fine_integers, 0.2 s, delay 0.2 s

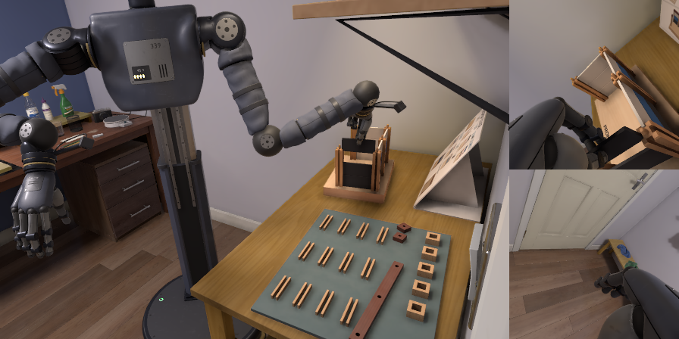R 484 -208 253, 0 0 -100, 100 0 0, 96, tips 15 -12 123, 21 106 124, 4 106 125, -13 107 122, -28 104 102. L 91 630 221, -15 -14 -98, 89 -46 -7, 2, tips 15 -37 125, 24 -53 126, 7 -55 125, -10 -42 59, -22 -41 53. Base. Camera 1176 178 664, -90 7 -42, 12 99 -9
48369,-20778,25251,-22214,-22204,15,9600,1493,-1202,12307,2112,10564,12424,394,10633,12533,-1255,10668,12163,-2814,10436,10223,9135,63020,22111,26297,16103,-3118,218,1548,-3706,12468,2448,-5337,12590,669,-5512,12481,-990,-4165,5854,-2161,-4055,5316,0,0,0

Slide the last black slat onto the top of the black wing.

48354,-20778,25258,-22204,-22211,10,9600,1492,-1200,12307,2112,10562,12425,393,10631,12533,-1256,10666,12164,-2814,10434,10224,9116,63024,20067,26298,16103,-3111,0,1665,-4396,12266,2276,-4895,12513,621,-5273,12424,-998,-4134,5877,-2132,-4057,5313,-1,3,0
